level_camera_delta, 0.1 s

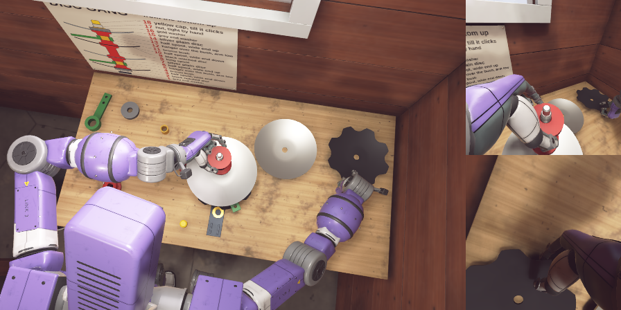R 425 1320 273, 30 61 73, -24 79 -56, 18, tips 15 30 125, 24 64 126, 6 62 124, -10 40 66. L -37 1012 265, 54 82 -19, -33 0 -94, 40, tips 15 -9 125, 15 -82 126, 7 -45 63, -10 -43 55. Base. Camera 1349, 0 97 26, 100 0 0

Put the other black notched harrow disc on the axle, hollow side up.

R502494508515500494504t500499500i500500500m501506501r500500500 L500548500500500500485t503471496i503528495m500501500r500500500 B500500500
